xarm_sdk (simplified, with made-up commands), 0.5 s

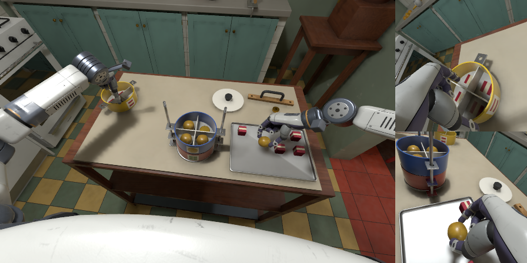R 466 -192 84, -28 27 -92, 67 74 2, 19, tips 15 23 124, 15 70 125, 6 44 67, -9 40 59, -21 40 54. L 618 417 92, 1 0 -100, -87 -49 0, 60, tips 15 4 125, 15 -98 126, 6 -43 74, -10 -40 66, -21 -39 59. Base. Head 7 56. Camera 120 9 603, 56 7 -83, 13 -99 0
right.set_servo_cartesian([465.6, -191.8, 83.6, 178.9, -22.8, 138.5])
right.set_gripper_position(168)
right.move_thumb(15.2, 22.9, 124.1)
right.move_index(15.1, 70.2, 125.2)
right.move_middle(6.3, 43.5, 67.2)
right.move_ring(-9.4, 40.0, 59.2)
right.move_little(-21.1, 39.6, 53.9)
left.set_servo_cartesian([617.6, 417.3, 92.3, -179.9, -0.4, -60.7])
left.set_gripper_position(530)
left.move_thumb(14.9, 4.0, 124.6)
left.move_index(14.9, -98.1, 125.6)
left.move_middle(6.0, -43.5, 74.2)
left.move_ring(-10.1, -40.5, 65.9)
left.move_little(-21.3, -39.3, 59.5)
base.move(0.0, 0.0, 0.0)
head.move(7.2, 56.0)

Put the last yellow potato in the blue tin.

right.set_servo_cartesian([466.3, -188.0, 98.6, 179.0, -22.9, 138.5])
right.set_gripper_position(40)
right.move_thumb(16.1, 31.6, 122.4)
right.move_index(16.1, 62.6, 123.8)
right.move_middle(6.3, 44.5, 62.7)
right.move_ring(-10.4, 41.0, 57.2)
right.move_little(-21.1, 40.6, 51.9)
left.set_servo_cartesian([617.9, 417.3, 92.5, -179.9, -0.4, -60.7])
left.set_gripper_position(529)
left.move_thumb(15.4, 3.5, 124.6)
left.move_middle(6.1, -43.7, 73.6)
left.move_ring(-10.2, -40.5, 66.0)
left.move_little(-21.0, -39.4, 59.5)
head.move(7.4, 55.9)
